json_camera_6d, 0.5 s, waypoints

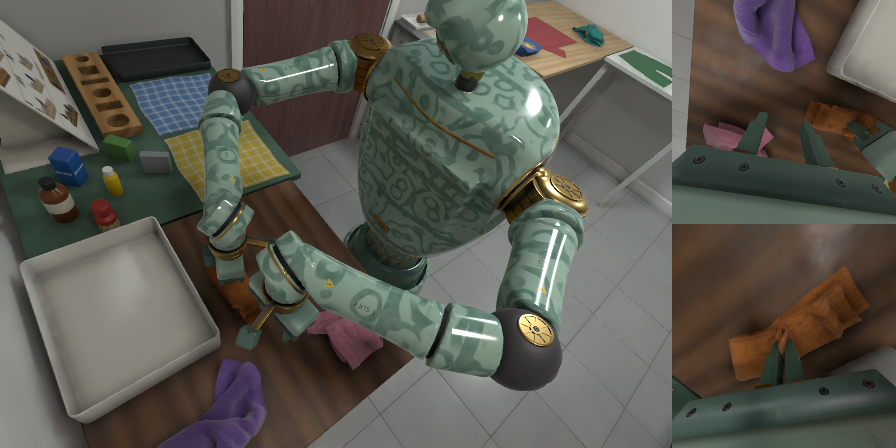R -223 108 749, -20 56 80, 24 82 -51, 5. L -103 175 623, -22 58 79, -70 -65 29, 46. Base. Camera 716, 21 -59 -78
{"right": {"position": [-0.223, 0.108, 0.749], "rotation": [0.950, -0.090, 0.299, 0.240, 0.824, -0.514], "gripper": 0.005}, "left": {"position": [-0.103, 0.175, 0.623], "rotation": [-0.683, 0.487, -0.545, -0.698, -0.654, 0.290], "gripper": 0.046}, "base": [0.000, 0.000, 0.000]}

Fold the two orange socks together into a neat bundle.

{"right": {"position": [-0.219, 0.095, 0.726], "rotation": [0.957, -0.070, 0.281, 0.215, 0.824, -0.525], "gripper": 0.032}, "left": {"position": [-0.103, 0.176, 0.623], "rotation": [-0.683, 0.486, -0.545, -0.698, -0.654, 0.290], "gripper": 0.046}, "base": [0.000, 0.000, 0.000]}
